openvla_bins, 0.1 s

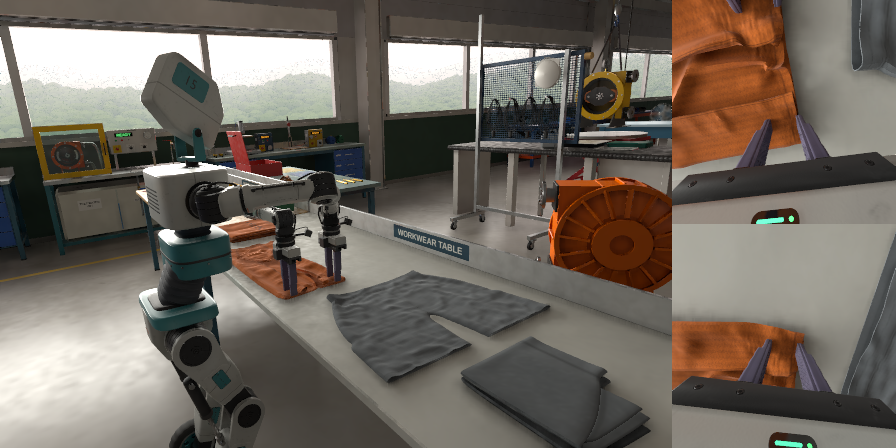R -8 195 1610, 5 96 26, 53 19 -83, 45. L -162 231 1506, 6 96 26, 53 19 -83, 45. Base. Camera 1417, -5 -97 -25

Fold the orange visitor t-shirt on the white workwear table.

128 128 128 128 128 128 89 128 128 128 127 128 128 90 128 128 128
